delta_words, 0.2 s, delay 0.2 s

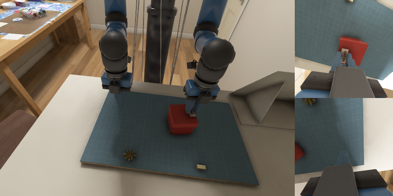R -81 427 381, 0 100 -1, -99 0 11, 0. L 190 409 337, 0 100 0, -100 0 -7, 20. Base. Camera 537, 5 73 68, 100 -6 0

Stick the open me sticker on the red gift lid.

R right 0 L down 15 tipaway 0 open 10 B500500500
